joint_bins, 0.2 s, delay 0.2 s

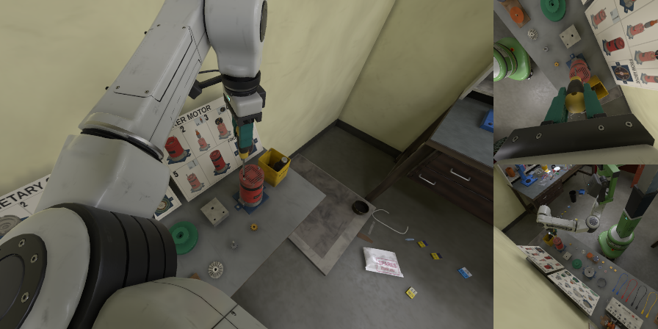R joints -60 81 72 84 -79 -106 54, 833 165 355, 0 0 -100, 96 27 0, 31. Torso joints 587. Base. Head -6 52. Camera 517 187 651, 61 -6 -79, -10 -99 0

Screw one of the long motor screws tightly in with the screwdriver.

128 124 123 129 133 124 38 58 128 128 128 128 128 128
